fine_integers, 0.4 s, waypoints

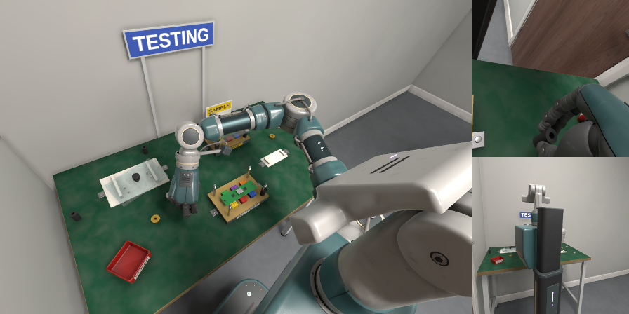R 408 -18 863, 0 0 -100, -68 73 0, 10, tips 15 33 124, 24 57 125, 6 60 125, -10 40 61, -21 39 55. Base. Camera 146 170 1460, 39 -54 -75, -73 -68 12
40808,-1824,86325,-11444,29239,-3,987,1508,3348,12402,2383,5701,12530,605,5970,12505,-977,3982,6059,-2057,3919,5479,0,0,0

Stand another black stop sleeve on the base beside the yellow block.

35373,-7402,90849,-11454,29269,17,0,1705,4897,11948,2187,4996,12228,604,5217,12152,-968,4123,5686,-2098,4026,5182,6,1,-1
